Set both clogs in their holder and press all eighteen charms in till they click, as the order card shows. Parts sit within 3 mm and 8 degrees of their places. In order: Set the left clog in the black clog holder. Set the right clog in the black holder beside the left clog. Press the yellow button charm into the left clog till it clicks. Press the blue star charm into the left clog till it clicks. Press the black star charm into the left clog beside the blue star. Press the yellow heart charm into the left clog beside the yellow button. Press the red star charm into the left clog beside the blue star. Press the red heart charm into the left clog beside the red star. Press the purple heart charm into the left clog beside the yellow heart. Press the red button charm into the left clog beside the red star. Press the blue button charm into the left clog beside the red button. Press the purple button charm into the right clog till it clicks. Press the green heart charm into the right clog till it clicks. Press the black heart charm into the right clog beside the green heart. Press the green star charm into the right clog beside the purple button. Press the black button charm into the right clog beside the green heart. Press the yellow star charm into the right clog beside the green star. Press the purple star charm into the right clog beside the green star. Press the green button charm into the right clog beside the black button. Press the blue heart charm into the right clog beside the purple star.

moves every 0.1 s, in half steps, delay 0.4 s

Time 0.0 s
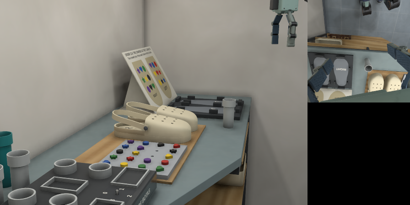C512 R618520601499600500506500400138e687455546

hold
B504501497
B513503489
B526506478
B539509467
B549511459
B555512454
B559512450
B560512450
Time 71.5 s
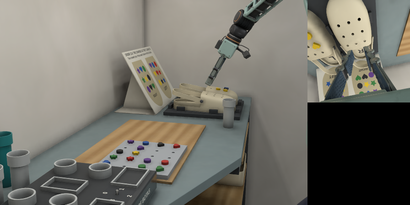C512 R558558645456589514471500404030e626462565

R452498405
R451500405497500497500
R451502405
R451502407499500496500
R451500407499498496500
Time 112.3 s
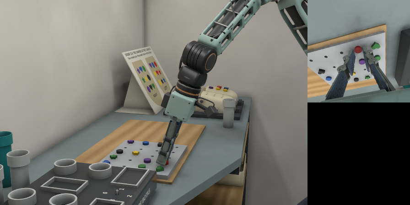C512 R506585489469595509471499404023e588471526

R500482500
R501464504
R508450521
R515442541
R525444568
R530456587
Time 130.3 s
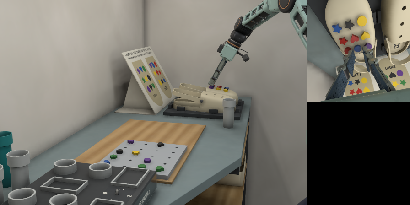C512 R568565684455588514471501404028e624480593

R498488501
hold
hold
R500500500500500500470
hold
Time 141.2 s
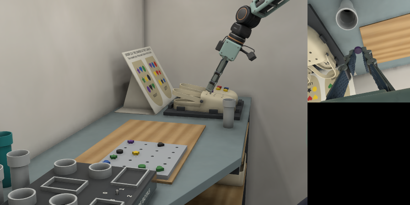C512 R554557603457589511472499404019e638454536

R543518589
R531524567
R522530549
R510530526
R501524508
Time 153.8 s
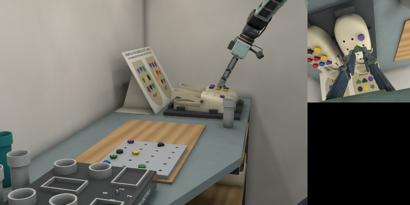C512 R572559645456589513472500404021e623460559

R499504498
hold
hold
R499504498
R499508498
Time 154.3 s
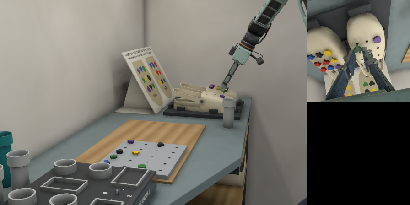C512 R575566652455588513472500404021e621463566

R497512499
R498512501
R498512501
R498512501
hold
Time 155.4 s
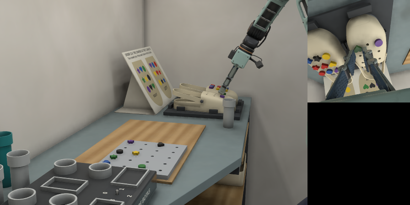C512 R574569652455588513472500404021e620464568

hold
R497514499
R500502500499502498500
R500500500
R500498500499500498510
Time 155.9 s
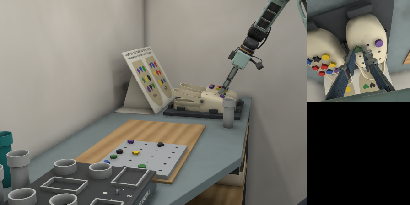C512 R574570652454588514472501404021e620464568

R500498500499500498506
hold
hold
R500498500
R501482497
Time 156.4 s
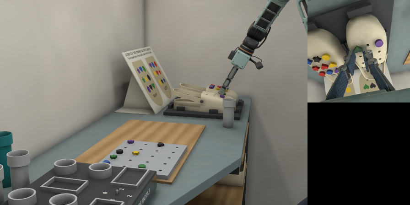C512 R574570652455588514471501404022e620464568

R501466491500500500503
R488462466
R471468438
R455474418
R450482410499500498500
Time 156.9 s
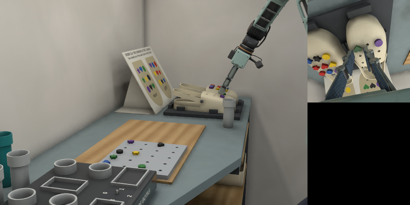C512 R574568652456589514471501404027e620464567

R446488405
R445490403497500497500
R449494406497500497500
R446498405497498497500
R446498405498498494500
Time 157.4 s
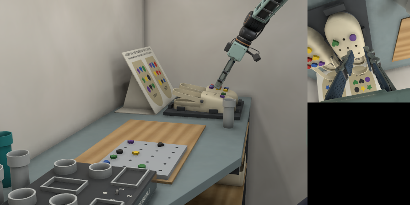C512 R566560635456589514471501404030e625458552

R445500407498500494500
R444502403497500497500
R446504405497500497500
R446504405498500494500
R444506405498500494500
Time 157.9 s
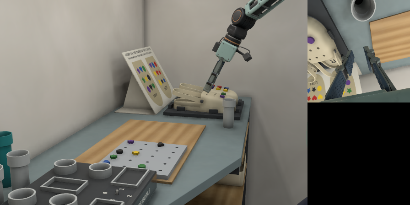C512 R551558608459590513471501404030e631455541

R445508407496500495500
R444510405
R444512405497500497500
R445514407499500496500
R445518407499500496500
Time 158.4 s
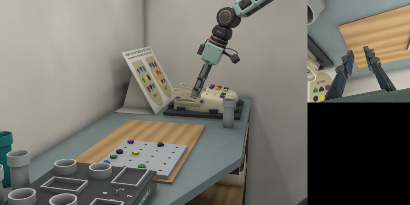C512 R535559582464592512471501404030e630455537

R444520405497500497500
R446524409
R446528409497500499500
R450536416
R456544425
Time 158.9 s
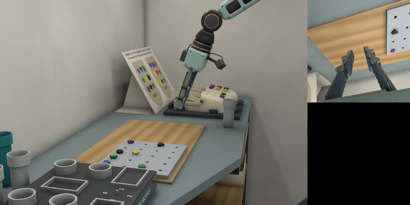C512 R520563556468594510471500404030e620457536

R467548444
R479548465
R492540484
R499528496
R501514502500498500500
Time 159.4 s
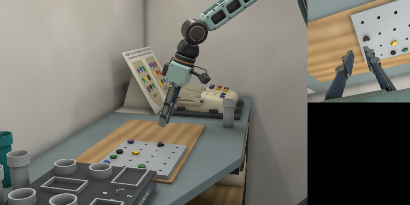C512 R506572532470595509470499405030e604462531

R501504502
hold
hold
R498510501
R496520501
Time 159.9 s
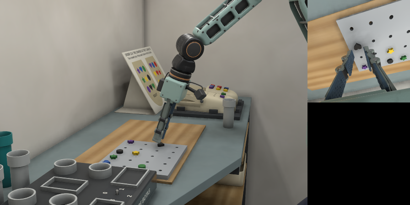C512 R504582527470595509471499404030e597465529

R496518499
R498508501
R500502500
R500500500500500500479
R500500500
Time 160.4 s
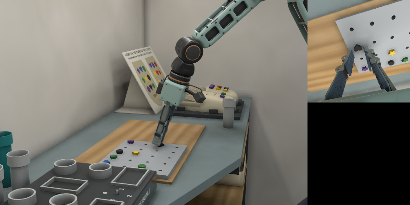C512 R503584527470595508471499404030e596466529

hold
hold
R500498500
R500482500
R501464502
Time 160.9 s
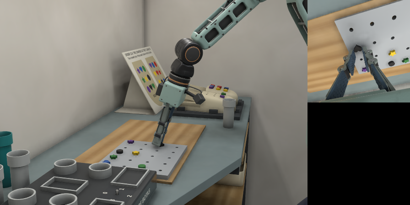C512 R503585527470595508471499404021e595467529

R510446516
R521436533
R535438555
R546450573500500500500
R552458585501500502500
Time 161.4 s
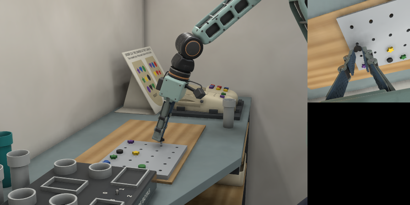C512 R503579528469595508471499404021e597465529

R554466589
R553474587501500502500
R554478589501500504500
R556480590503500503500
R556482590503500503500
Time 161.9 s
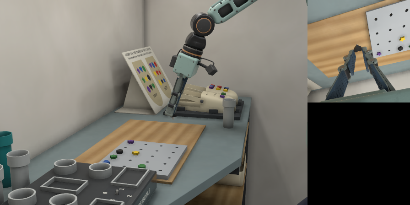C512 R515565546467594508472499404021e613458534

R554486589501502504500
R555488593501502504500
R554490591503500503500
R557492592503500503500
R556494590501500504500
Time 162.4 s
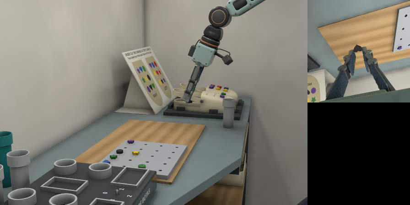C512 R530559571464593510472499404021e628455536

R555494593501500504500
R556496595504500505500
R554498591
R554500591503500503500
R555502593501500504500
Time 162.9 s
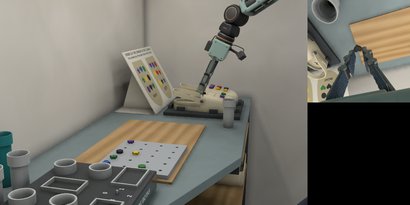C512 R545556597460591511472499404021e634455537

R555506593501500504500
R552508592
R550512590503500501500
R545516582
R534526564
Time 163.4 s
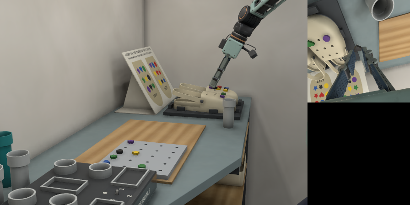C512 R560556622456589512472499404021e631456544

R523532545
R509530524
R498522507
R497514499
hold
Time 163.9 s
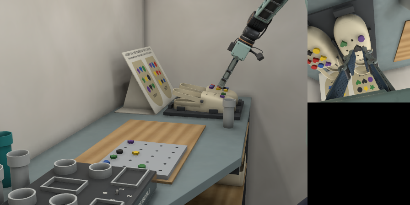C512 R572561644455589512473500404021e624460557

hold
hold
R500504500
R500508500
R497510499
R498510501
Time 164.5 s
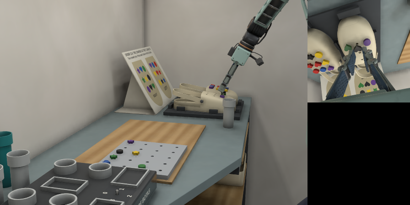C512 R572566646456589513472500404021e622461561

R498508501
hold
hold
R500500500
R500498500
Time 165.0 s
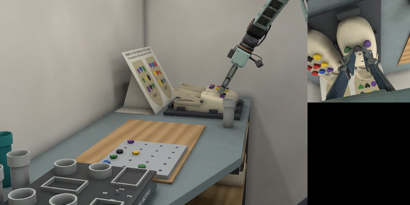C512 R572568646456589513472500404021e621462562

hold
R500498500500500500510
R500498500500500500506
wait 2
R500500500500500500503
R504494501
R506488500500500500473
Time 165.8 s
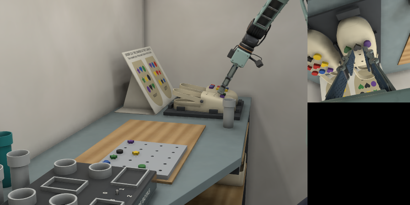C512 R572567645456589513472500404028e621462562

R504490499
hold
hold
hold
hold
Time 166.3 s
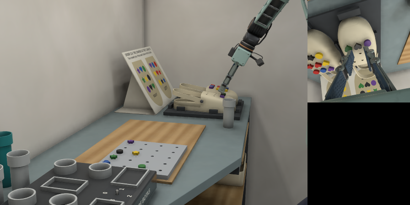C512 R573566645456589513472501404028e622461561

R500502500
R498510501
R496520501
R496530501
R498532501
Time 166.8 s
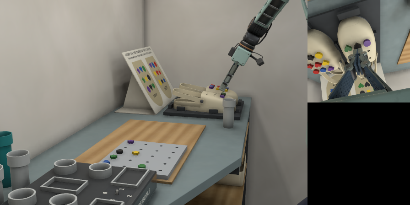C512 R573566645456589513472500404000e622461561

R500532500
hold
hold
R500514500
R502498499
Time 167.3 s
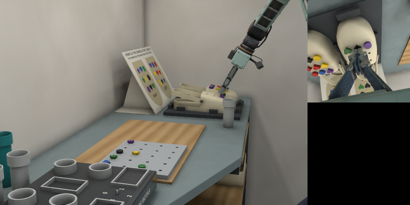C512 R572569646455588514472501404000e621462563

R504480499
R501464491500500500530
R484460468
R464468443
R449476423
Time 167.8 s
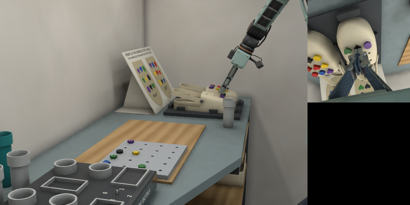C512 R572568645456589513472500404000e621462562

R442484417499500498500
R439488414
R438490412499500498500
R438494412499500498500
R439496414497500497500
